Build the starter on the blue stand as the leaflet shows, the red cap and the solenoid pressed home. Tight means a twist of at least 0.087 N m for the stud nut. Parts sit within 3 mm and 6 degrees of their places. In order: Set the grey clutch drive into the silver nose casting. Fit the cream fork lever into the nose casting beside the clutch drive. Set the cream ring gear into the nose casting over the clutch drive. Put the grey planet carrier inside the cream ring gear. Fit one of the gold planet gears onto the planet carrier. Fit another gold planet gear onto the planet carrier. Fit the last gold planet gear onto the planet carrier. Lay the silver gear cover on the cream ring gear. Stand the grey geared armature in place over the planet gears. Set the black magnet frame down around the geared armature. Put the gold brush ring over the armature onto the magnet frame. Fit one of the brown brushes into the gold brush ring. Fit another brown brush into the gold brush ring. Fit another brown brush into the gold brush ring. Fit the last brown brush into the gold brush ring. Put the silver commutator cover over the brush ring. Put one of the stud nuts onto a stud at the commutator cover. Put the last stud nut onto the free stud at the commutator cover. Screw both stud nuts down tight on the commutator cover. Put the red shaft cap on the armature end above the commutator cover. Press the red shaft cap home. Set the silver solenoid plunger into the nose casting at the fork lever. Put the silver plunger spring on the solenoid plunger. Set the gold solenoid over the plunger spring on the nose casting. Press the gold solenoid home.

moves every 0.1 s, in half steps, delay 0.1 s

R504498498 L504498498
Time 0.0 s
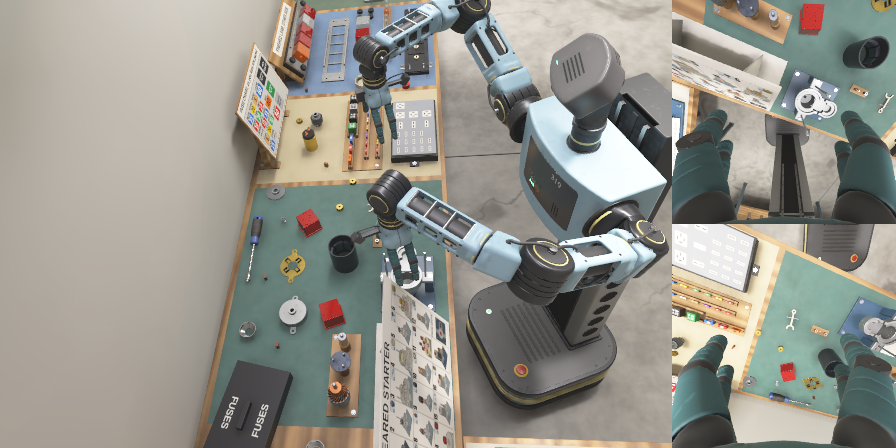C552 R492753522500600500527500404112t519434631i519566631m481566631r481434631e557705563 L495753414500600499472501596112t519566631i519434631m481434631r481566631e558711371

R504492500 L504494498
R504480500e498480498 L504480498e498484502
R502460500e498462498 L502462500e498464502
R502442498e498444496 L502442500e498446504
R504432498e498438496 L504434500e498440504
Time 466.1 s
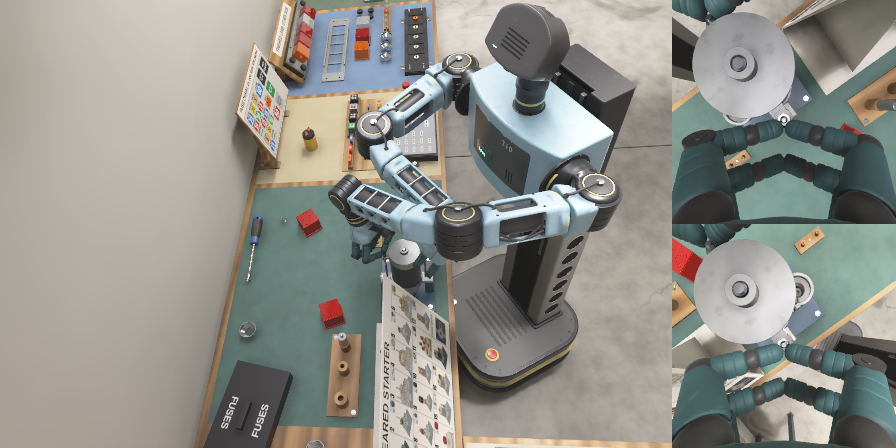C552 R515791431477595522567499574000t519492609i519508609m481506608r481494608e490728484 L483791439523595480433501426001t519508609i519491609m481494607r481506607e528720403

Rt500503498i500495497m500497499r500503499
R504500502500492500500t500502499i500497498m500499499r500501499 L500500500500492500500t500496497i500507495m500504497r500496497
R507500508500450500500t500501499i500499499m500499499r500501499 L497500492498452499500t500499499i500502498m500501499r500499499
R510500516500404500500t500499500i500501500m500501499r500499499 L493500486498404499500t500501500i500499500m500499500r500501500
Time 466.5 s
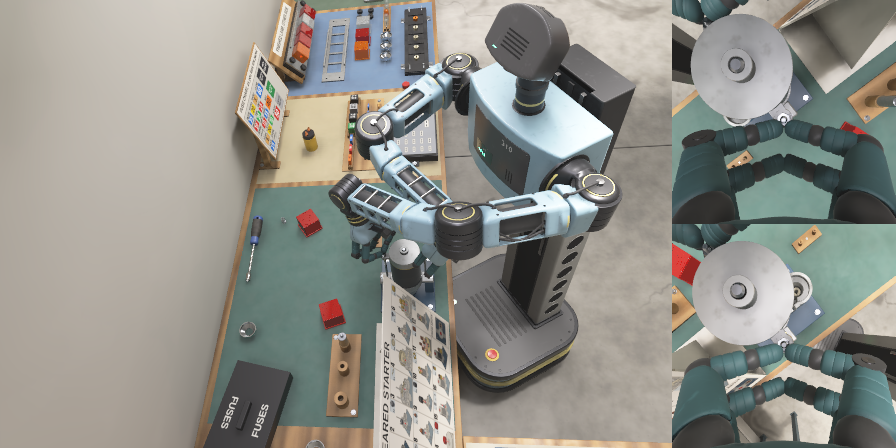C552 R515791431477595522568500574000t519492609i519508609m481506608r481494608e490728484 L483791439523595480432501426001t519508609i519491610m481494607r481506607e528720403

R511500525498366499500t500497500i500504500m500503499r500497499 L493500477498366499500t500504500i500496500m500497500r500503500
R509500528500356500500 L495498473498356499500m500497500r500503500
R505500522500392500500i500502500r500497500 L498498479501392498500i500497500m500497500r500503500
R505498513500436500500t500499500m500502501 L501498489501436498500i500499500m500497501r500502501
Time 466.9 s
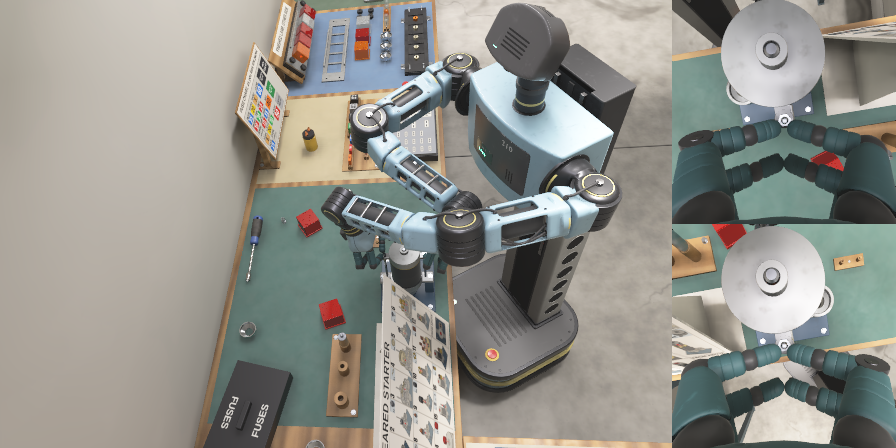C552 R516791434469595502506500600006t519489609i519512609m481509607r481491608e485724491 L482791436531595498494500400007t519512609i519488610m481492608r481509608e529722397

Rr500498501 Lr500502501
Rm500502501 Lt500499500
hold
Rm500501501r500499501
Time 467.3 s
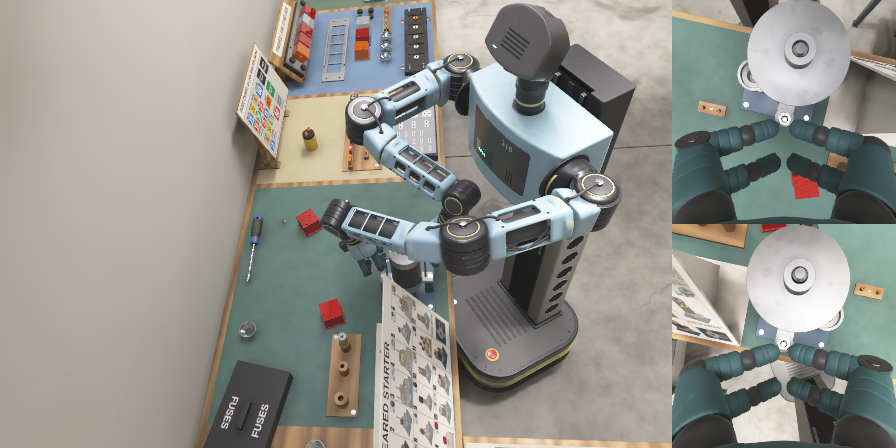C552 R517791435469595496487500599007t519489609i519512609m481510608r481490608e485723493 L482791435531595504512501401008t519512609i519488609m481489608r481511608e530722396

R499500506500476500500t500505500i500495500m500496501r500504501 L504500495499474502500t500495500i500505500m500504501r500496501
R496500514500430500500 L508498486497428501500t500495500
R496498514502436501500t500505500i500495500m500495500r500505500 L508498488497436501500t500495500i500505500m500505501r500495501
R502498501502502501500t500501500i500499500m500499500r500501500 L504498502498500499500t500499500m500503500r500497500
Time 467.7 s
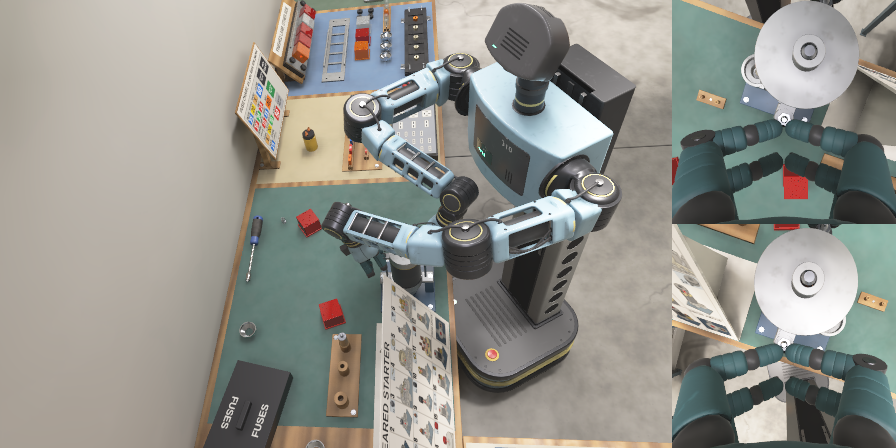C552 R517791435471595490469500595001t519492609i519509609m481508609r481492609e484723495 L482791434529595510531500405001t519508610i519491610m481492609r481508609e530721393

R504500486500578500500t500502498i500497497m500498498r500502498e521512455 L500500515500580500500t500498498i500504497m500502498r500498498
R502502477500632500500i500496496m500497497r500503497e534524432 L501500527500632500500t500497497i500506495m500504496r500496496
R499502473499652502500t500504497i500494496m500495497r500505497e535524433 L505500528500654500500t500496496m500504495r500496495
R495500473499658502500m500495497r500505497e535532443 L511500529500658500500t500495497i500508495m500506496r500494496
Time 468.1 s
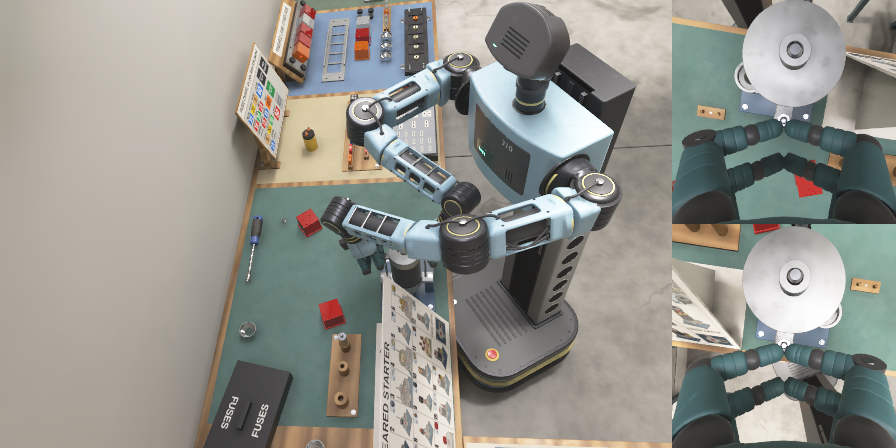C552 R516791434470595502505499600000t519492609i519509609m481507608r481494608e485723492 L482790436530595499496500400000t519508610i519491610m481494609r481506609e529721396

R492500479499632502500t500505497i500493496m500495497r500505497e523526464 L512500526500634500500t500494496i500509494m500506496r500494496
R495500487499586502500m500495496r500505496 L510500516500590500500
R498500495500542500500i500492495m500494496r500506496 Li500510493m500507496r500493496
Rt500506496i500491494r500506495
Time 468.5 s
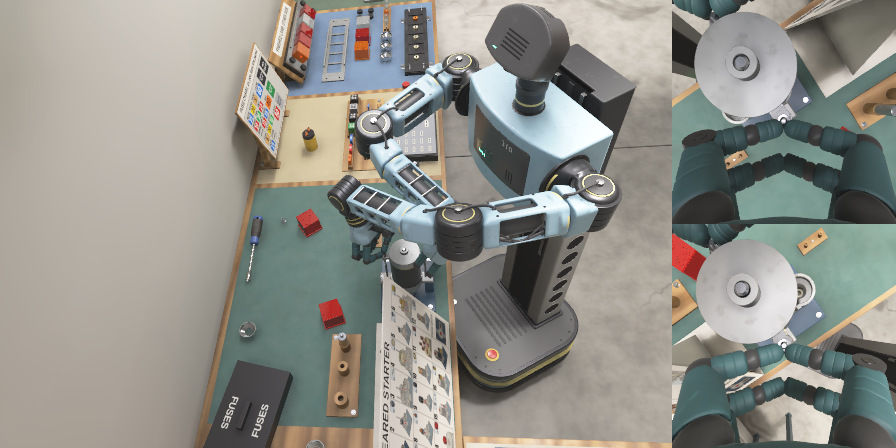C552 R515791431476595521566500575000t519492609i519509609m481506608r481494608e490727484 L483790439523595480435500424000t519508609i519491610m481494608r481506608e528720403

hold
hold
R507500508500450500500t500505497i500493496m500495497r500505497 L496500494500452500500t500495497i500507495m500505496r500495496
R512500517500402500500t500502499i500498499m500498499r500502499 L493500486500404500500t500498499i500503499m500502499r500498499
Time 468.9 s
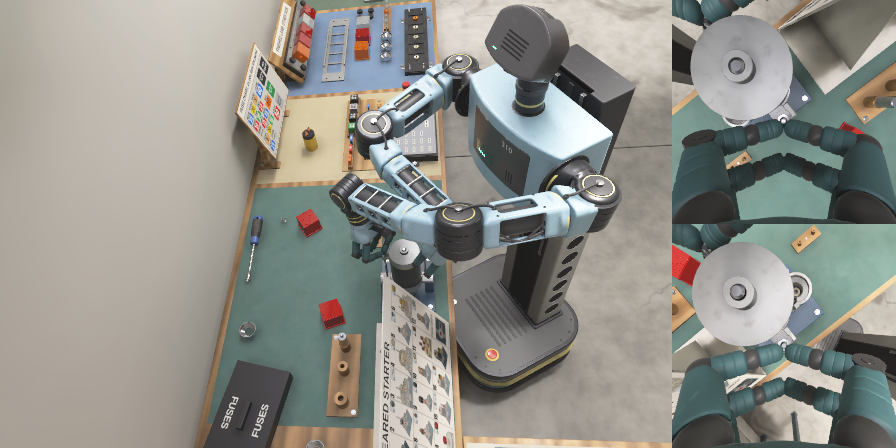C552 R515791431478595522568499573000t519492609i519508609m481506608r481494608e490728484 L483790439523595479432500426000t519508609i519491610m481495609r481506609e528720403

R512500526499362502500t500499500i500501500m500501500r500499500 L493500477500362500500t500501500i500499500m500499500r500501500
R509502528500354500500t500496500i500504500m500503500r500497500 L496500474500354500500t500504500i500496500m500497500r500503500
R505500522500390500500m500503500r500497500 L498500479498390499500t500504500m500496500r500504500
R505500513500436500500 L501500487498436499500m500497499r500503499
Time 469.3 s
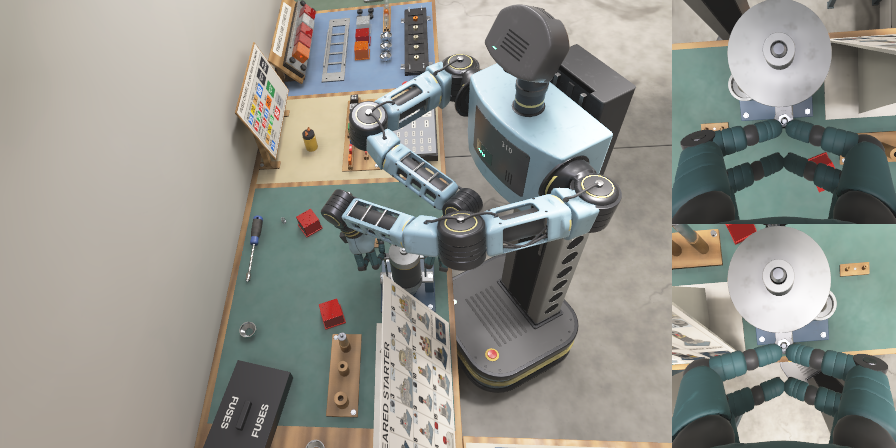C552 R516791434469595502506500600004t519490609i519510609m481508608r481492609e487724489 L482791436530595498494500400004t519510609i519490610m481492609r481508609e529722399

Ri500501500m500502500r500497500 Lt500501500i500499500m500497500r500503500
Rm500502500
hold
hold
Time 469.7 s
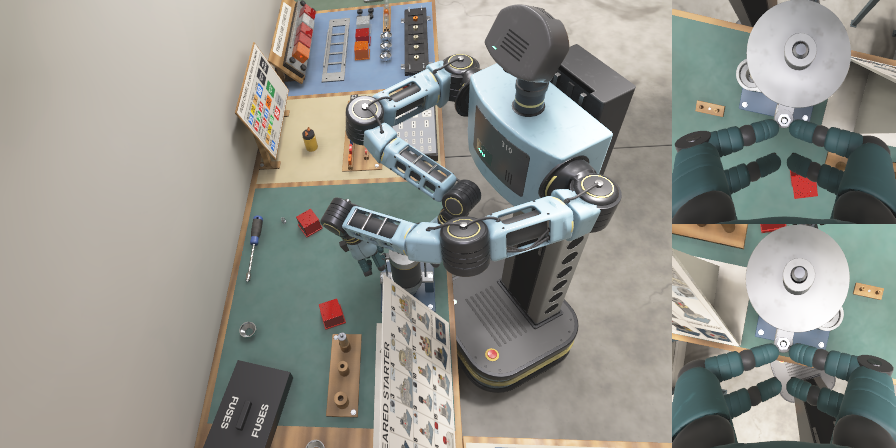C552 R517791435469595496488500599008t519488609i519512609m481510609r481490609e485723492 L482791435530595503512499401008t519512610i519488610m481489609r481511609e530722395

R498498510500452500500t500505500i500495500m500496501r500504501 L504498491502452501500t500495499i500506499m500505500r500495500
R495498515500420500500 L507498485503420499500
R498498508500460500500t500505500i500495500m500495501r500505501 L503496493503458499500t500495499r500495500
R503498495500538500500t500501500m500498500r500503500 L500498509501538498500t500499500i500501499m500501500r500499500
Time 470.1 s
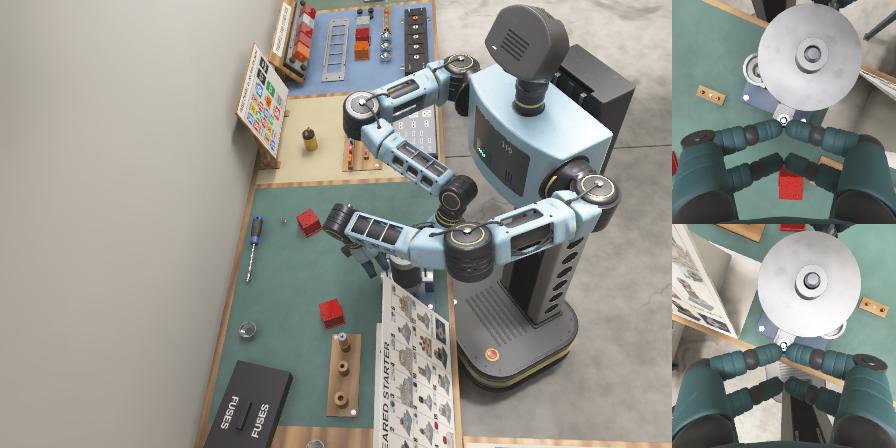C552 R516791436471595489464500593001t519491610i519509610m481508609r481492609e483722496 L482791434528595511536500407001t519508609i519491610m481493609r481507609e531722392

R505500480501610498500t500503497i500497497m500498497r500502497 L499498522500610500500t500498499i500504497m500502498r500498498
R503500475500644500500i500495495m500497496r500503496 L502500529499644502500t500497496i500507494m500505495r500495495
R497500472502656501500t500504496m500496496r500504496 L508500530499656502500t500495496i500509493m500507494r500493494
R494500475501650503500i500494495m500496497 L512498527499652502500r500494495
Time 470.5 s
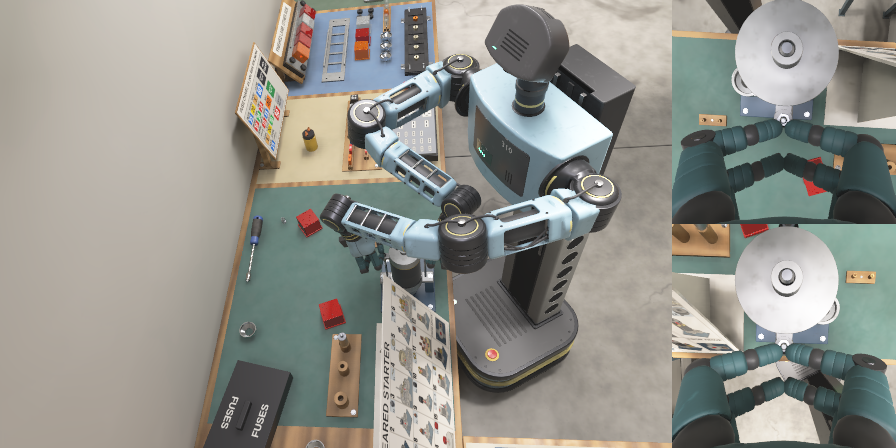C552 R516791433470595505515500599001t519491609i519509609m481506608r481494608e486724491 L482791436530595496486500401001t519508609i519491610m481494608r481506608e529723397

R495500482499610502500i500493495m500496497r500504497 L512498521500614500500
R498498490499564502500t500505497m500495497r500505497
Ri500492494m500494496r500505496
Ri500491494r500506496 Lt500496497i500507495m500504497r500496497
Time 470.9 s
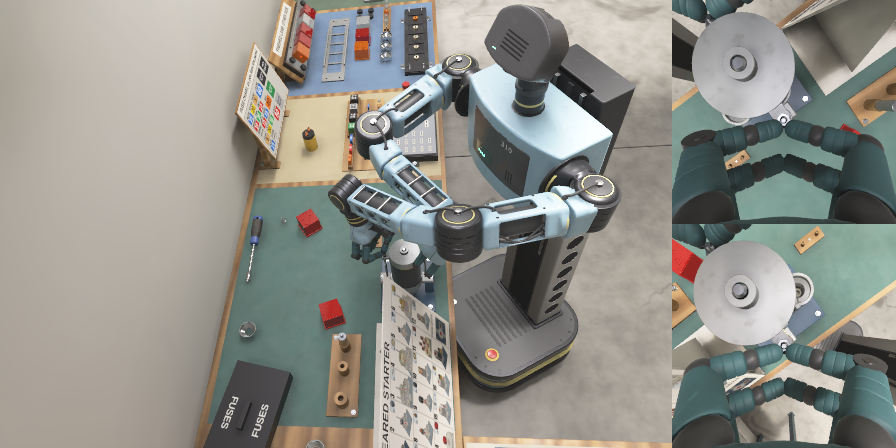C552 R515791431477595522567499574001t519491609i519509609m481506608r481494608e490728484 L483791439523595479433500426001t519508609i519491609m481494607r481506607e528721403

Lt500498498i500505497m500502499r500498499
Li500504497m500501499r500499499
R505500504500472500500t500503498i500496497m500497498r500503498 L500498496500474500500t500499500i500502499m500501500r500499500
R510500511500426500500t500500499i500500499m500499500r500499500 L494498489500428500500t500499500i500499500m500501500r500499500
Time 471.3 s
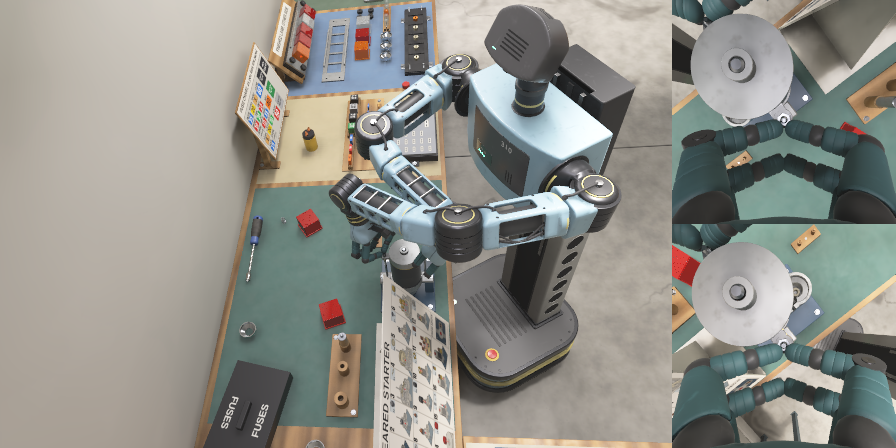C552 R515791431478595522569499573001t519491610i519509610m481506608r481494608e490728484 L483791439523595479432500426001t519509609i519491609m481494608r481506608e528721403

R511500520500382500500t500498500i500503500m500502500r500498500 L492498479500384500500t500502500i500497500m500498500r500502500
R510500527500354500500t500497500i500504500m500503500r500497500 L495500473500356500500t500503500i500496500m500498499r500502499
R508498526500370500500i500502500m500504500r500497500 L497500477499370497500i500498500m500497500r500503500
R505498518500414500500 L500500485499414497500i500499500m500497501r500503501
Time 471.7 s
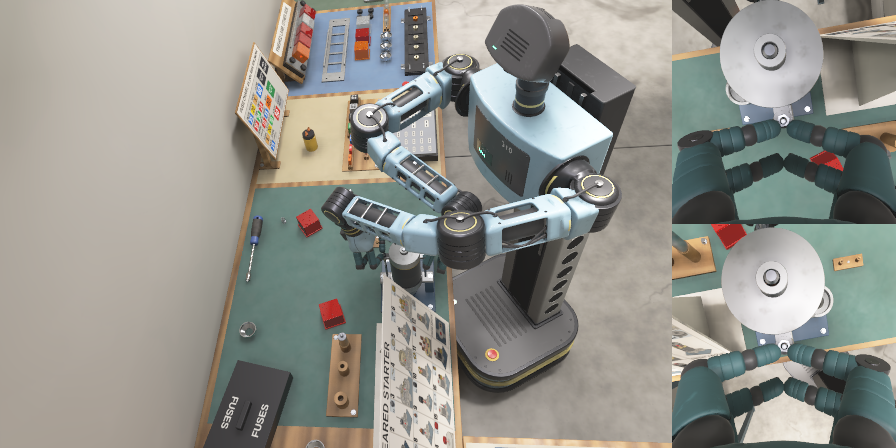C552 R516791433470595505515500599006t519489609i519511610m481508608r481492608e487725488 L482791436530595495485500401006t519510609i519489609m481492608r481508608e528722400

R505498509m500503501r500498501 L501498494m500497501
L501498498500486500500r500502501
Rr500499501
R502500501
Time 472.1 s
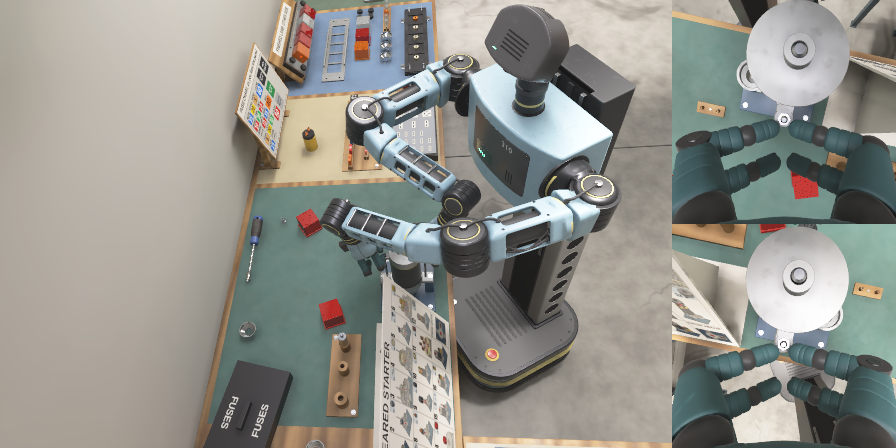C552 R517791435469595497488500599007t519488610i519512609m481511609r481490609e485723493 L482791435531595504512500401007t519511609i519488609m481489609r481511609e530723395

R501500503500492500500t500505499i500495499m500495500r500505500 L503500499500492500500t500495500i500505500m500505500r500495500
R498500510500452500500i500495500 L506500492500452500500r500495500
R497500516500420500500t500505500i500495500m500495500r500505500 L508500486500420500500t500495500i500505500r500495500
R500500509500462500500t500501500i500497500m500498500r500502500 L507498494500462500500t500499499i500501499m500501500r500500499
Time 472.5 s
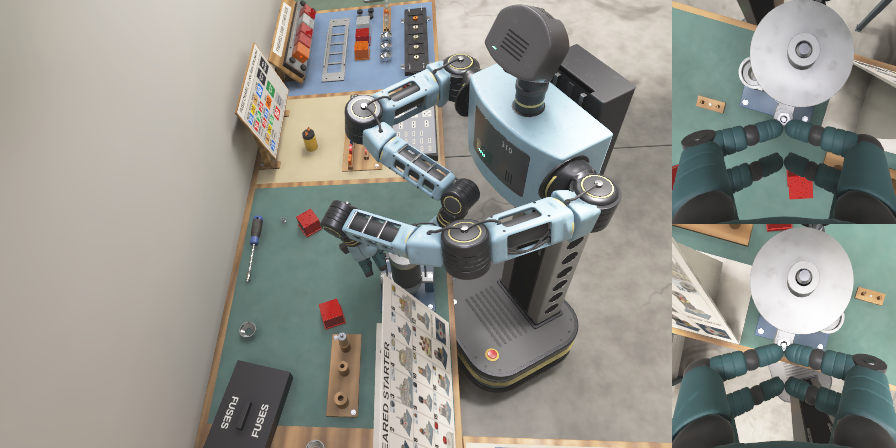C552 R517791435470595493476500597001t519492609i519509609m481507609r481493609e484723494 L482791435530595507524500403001t519508610i519491610m481492609r481507609e530723394

R503500495500538500500t500502498i500497497m500498498r500502498 L502500510499540502500t500497497i500504497m500502498r500498498
R505502480500610500500t500504496i500494494m500495495r500505495 L501500522499610502500t500496496i500507494m500505496r500495496
R502502472500644500500t500505496i500492494m500493494r500507494 L502500529499646502500t500495495i500509493m500506494r500493494
R497500472500656500500t500505496 L508500530500658500500t500495496m500506495r500494495
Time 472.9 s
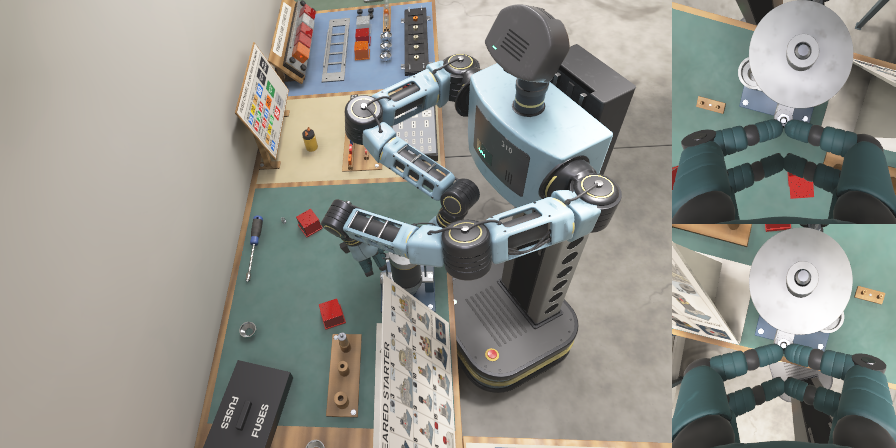C552 R517791434470595502504500600000t519492609i519508609m481506608r481494608e486725490 L482791436530595499497500400001t519508609i519491609m481494608r481506608e529723397

R492500474500650500500 L513500528500652500500m500505496e490484546
R493500481500612500500 L512500521500612500500
L510500511500566500500
R500500496499526502500 Li500508494
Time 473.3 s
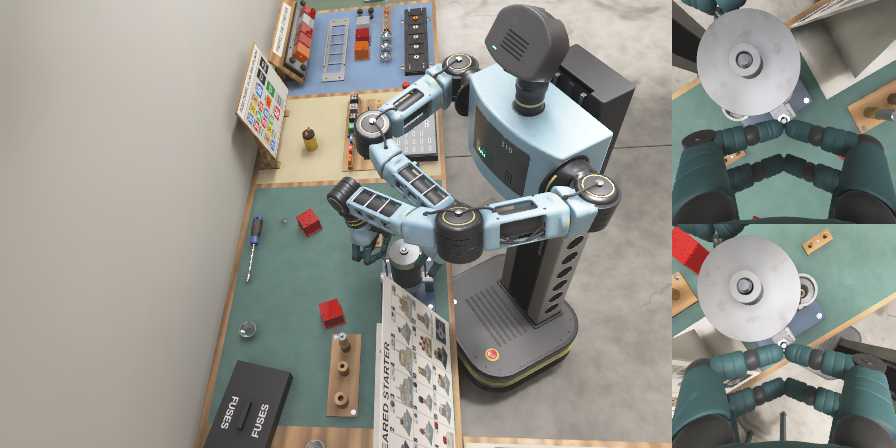C552 R516791431477595520563499578000t519492609i519508609m481506608r481494608e489728485 L483791439524595481438500422001t519508609i519492609m481494607r481506607e528721402

hold
L502498501
hold
hold
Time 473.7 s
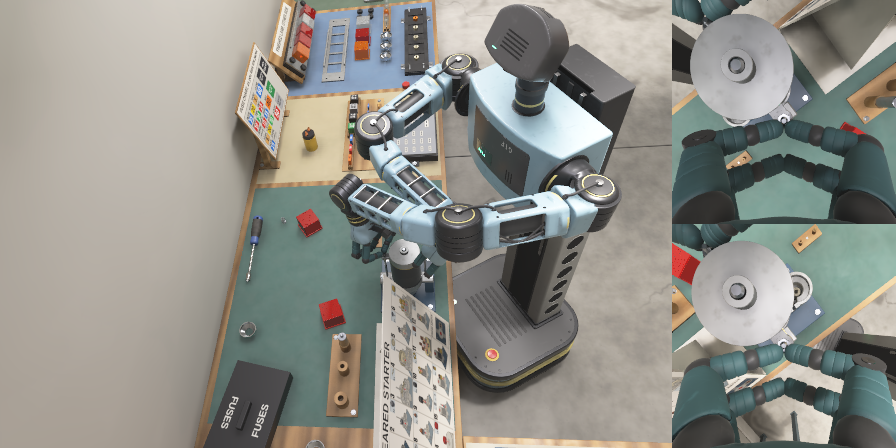C552 R515791431478595521568500573000t519492609i519508609m481506608r481494608e490729484 L483791439523595479432500427000t519508609i519492609m481494607r481506607e528720402

R507500508500450500500t500503498i500496497m500497498r500503498 L497500492500452500500t500497498i500504497m500503498r500497498
R512500517500402500500t500501500i500501500m500499500r500499500 L494500484500404500500t500501500i500499500m500501500r500501500
R511500525500362500500t500498500i500502500m500502500r500498500 L493500477500362500500t500502500i500498500m500498500r500502500
R510500527500354500500t500496500i500503500m500503500r500497500 L495500473501354498500t500503500i500497500m500497500r500503500
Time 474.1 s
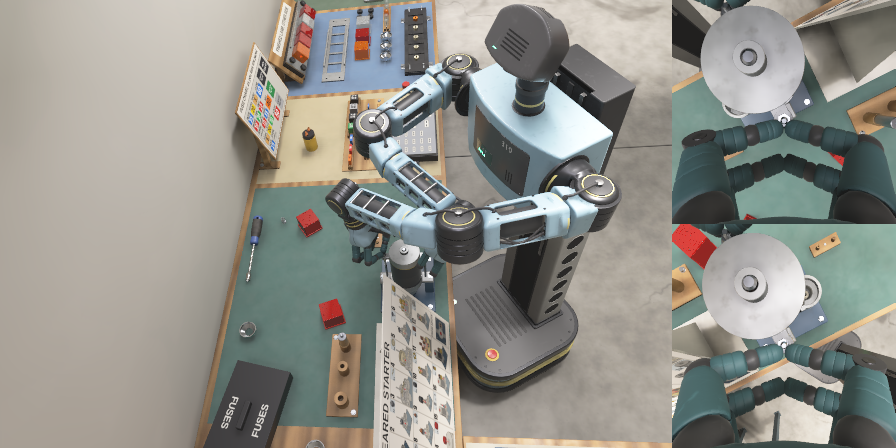C552 R516791432472595514545500590001t519492609i519509609m481506608r481493608e489728485 L482791438527595487455500411001t519509609i519491609m481494608r481507608e528721402

R505500522500390500500 L498498479501390498500t500503500i500497500
Rt500498500m500503500r500497500 L501498489499436497500m500497500r500502500
L502498496i500499500m500498501r500502501
Lm500498501r500502501
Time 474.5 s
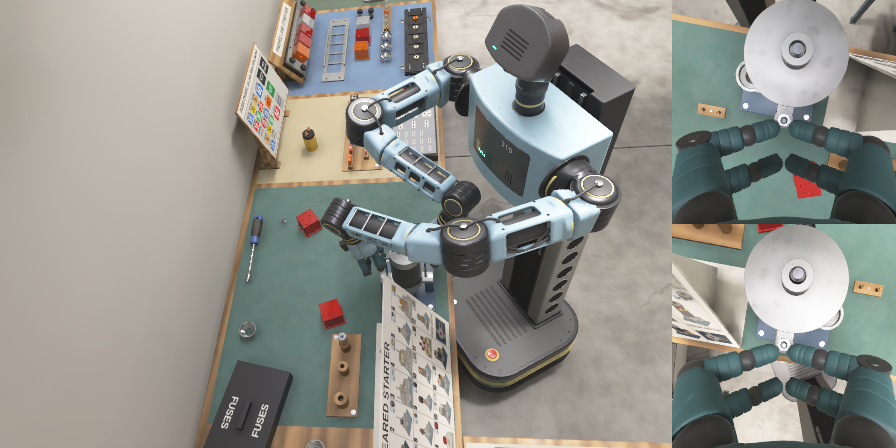C552 R517791434469595497489500599007t519488609i519511609m481509608r481491608e485724492 L482791435530595504511500401007t519512609i519489609m481491608r481509608e530723395

R504498502500498500500m500502501r500499501
Rm500501501r500499501
Lm500499501r500501501
R502500501
R500500504500474500500t500505500i500495500m500495500r500505500 L503498497500474500500t500495500i500505500m500504501r500496501
R496500514500428500500 L508498488500428500500r500495500
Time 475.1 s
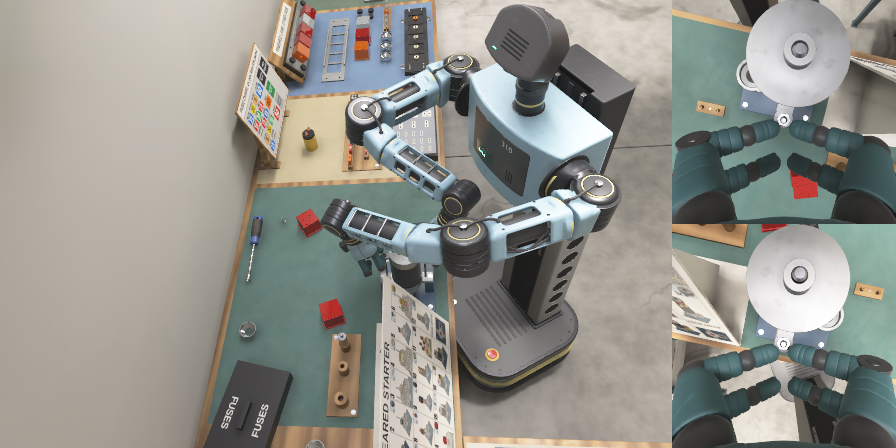C552 R517791435470595496487500599007t519488609i519511609m481511609r481489609e485724493 L482791435531595504513500401007t519512609i519488609m481489609r481511609e530723395

R497500512500436500500t500505500i500495500m500495500r500505500 L507498490500436500500t500495500i500505500m500505500r500495500
R502500501500502500500i500499500m500498500r500502500 L502498501502500501500t500500499i500501500m500501500r500499500
R504500486500580500500t500502498i500497497m500498498r500502498 L499500517502580501500t500498498i500503497m500502498r500498498
R502500477500632500500t500503497i500495496m500496496r500504496 L499500526499632502500t500496496i500506494m500505495r500495495
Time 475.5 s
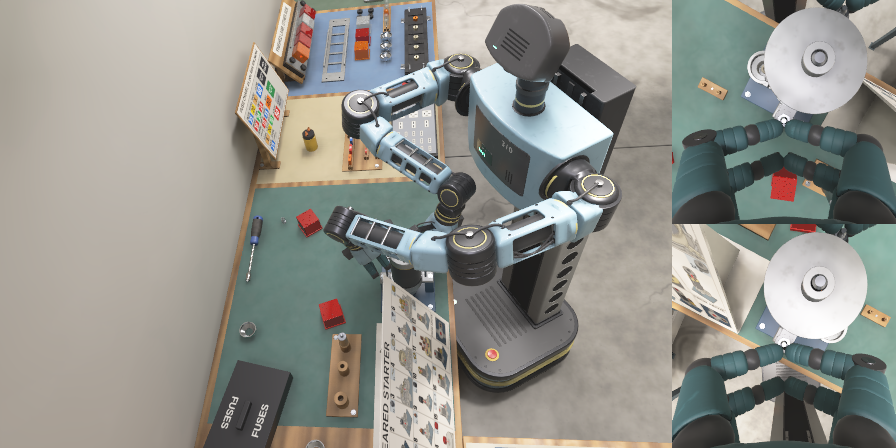C552 R516791436472595488463500593001t519492610i519509610m481507609r481493610e483722497 L482791434528595512537500407001t519508610i519491610m481493610r481507609e532722390

R497500472500652500500t500504497i500493495m500495496r500505496 L505500528499652502500t500495496i500508493m500507494r500493494
R493500472500658500500m500495496r500506496 L511500529499658502500
R492500479500634500500t500505497i500492495m500494496 L512500526500634500500i500508494r500495496
R495500487502588501500r500506496 L510500518500590500500
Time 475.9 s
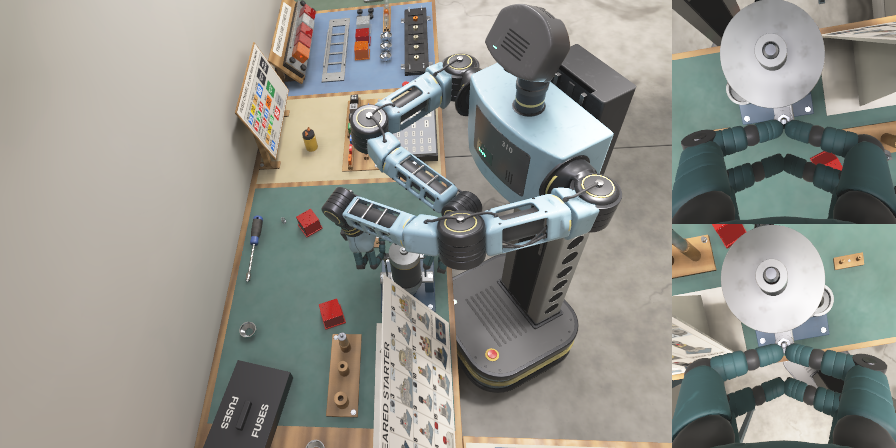C552 R516791432473595514545500589001t519492609i519509609m481506608r481494608e489728485 L482791438527595487455500411001t519508609i519491609m481494607r481506607e528722402

R498500495t500506496i500491494m500493495
Rr500507495
hold
hold
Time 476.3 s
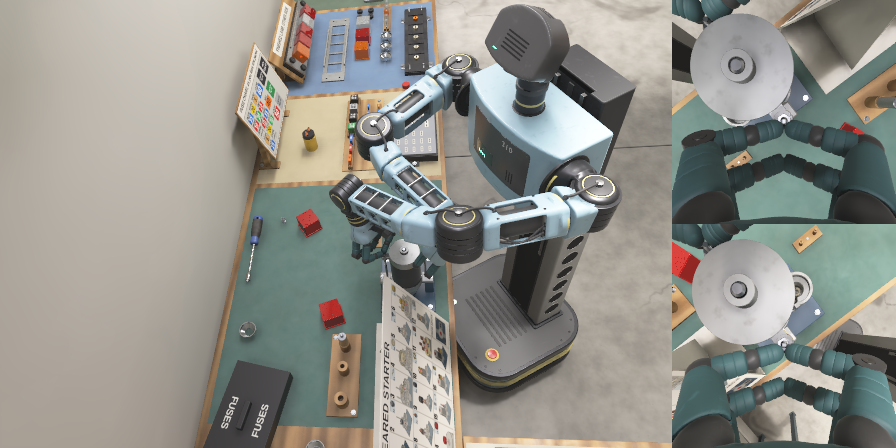C552 R515791431478595522568499573000t519492609i519509609m481506608r481494608e490729484 L483791439523595480432500427000t519508608i519492609m481494607r481506607e528721402

R507500510497452501500t500504497i500493496m500495497r500505497 L496498494500452500500t500497498i500506496m500504497r500496497
R510500518497404501500t500501499i500498499m500498499r500502499 L493498486498402499500t500499499i500502498m500501499r500499499
R511500525499362502500t500499500i500501500m500501500r500499500 L493500477498362499500t500501500i500499500m500499500r500501500
R507500528500354500500t500497500i500504500m500503500r500497500 L495500473499354497500t500503500i500497500m500497500r500503500
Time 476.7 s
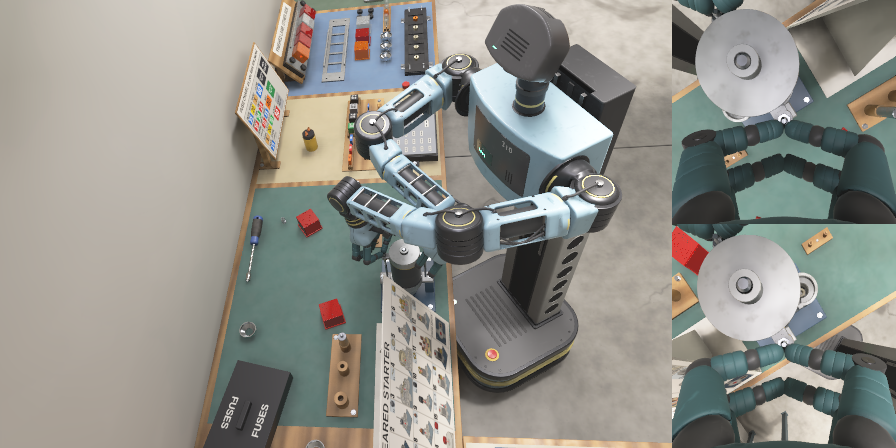C552 R516791431474595516553500585000t519492609i519508609m481506608r481494608e489728485 L482791438526595484447500415000t519508608i519492609m481494608r481506607e528722402

R505500522502390501500t500496500m500503499r500497499 L498498479500390500500
R504500515502436501500t500497500 L499498488500436500500m500497500r500503500
R504498506t500499500i500501500m500503500r500497500 Lr500503501
Lm500498501
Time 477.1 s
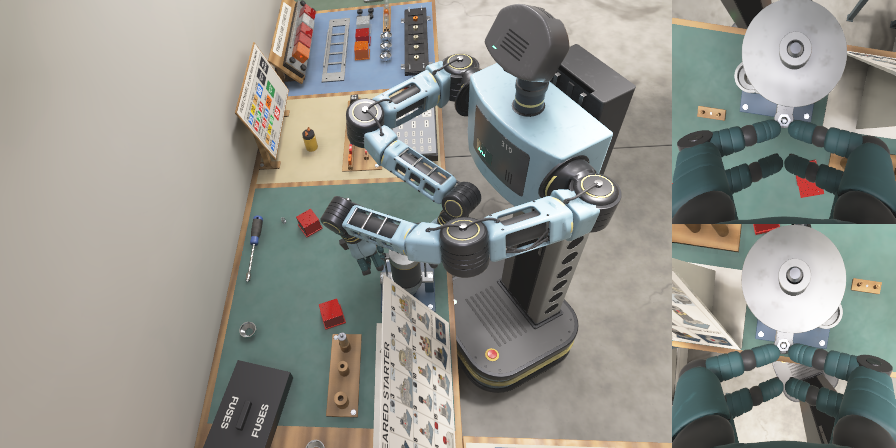C552 R517791434469595497491500600007t519489609i519512609m481509608r481491608e485724492 L482791435530595503509500400006t519511609i519489609m481491608r481509608e530723395

Rm500502501r500498501
Lm500499501r500501501
R499500506498474499500t500505500i500495500m500496501r500504501 L504500495500474500500t500496501i500505500m500504501r500496501
R498500514499428497500 L507500485499428497500e516494461
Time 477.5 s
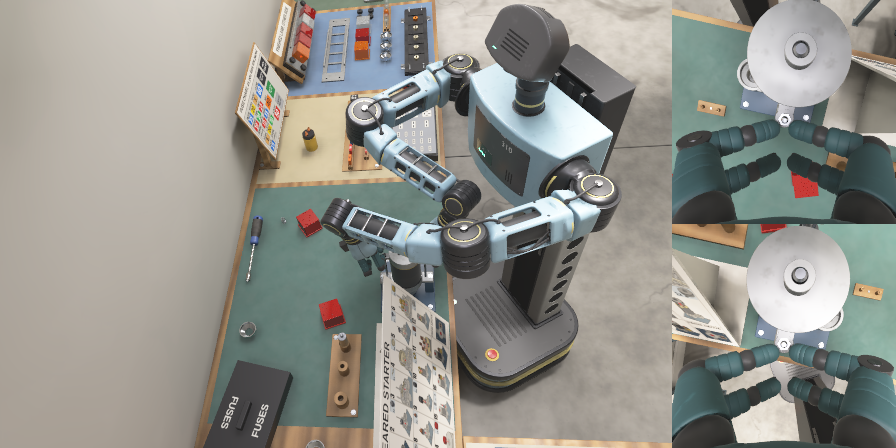C552 R517791434469595496487500599007t519489609i519512609m481511609r481489609e485724493 L482791435530595504513500401006t519511609i519489609m481489609r481511609e530723395

R498500514499436497500t500505500i500495500m500495500r500505500 L508500488499434497500t500495500i500505500m500505500r500495500e514494465
R501498503500500500500t500501500i500499500 L503500499501500498500t500499499i500501499m500500499r500500499e497500505
R504500486500578500500t500502498i500497497m500498498r500502498 L500500515500578500500t500498497i500504496m500502497r500498497
R504500478500632500500t500504496i500494495m500496496r500505496 L501500527502632501500i500505496m500503497r500497497
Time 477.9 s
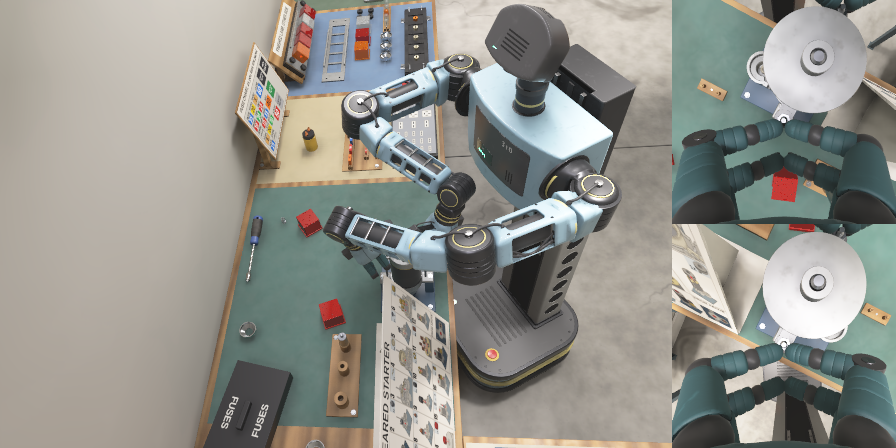C552 R516791435471595490467500595001t519491610i519509610m481507609r481493609e482723498 L482791434529595510533500405001t519508610i519491610m481493609r481508609e532722390

R499500473500652500500t500506495i500492493m500494494r500507494 L505500528500652500500t500497498i500506496m500504497r500496497
R495500473500658500500i500492494r500506495 L511500529500660500500i500507496m500504498r500496498
R492500479500634500500m500494496 L513500524499636502500t500496498m500504498r500496498
R495500487500588500500 L510500516500590500500i500508495m500505497r500495497
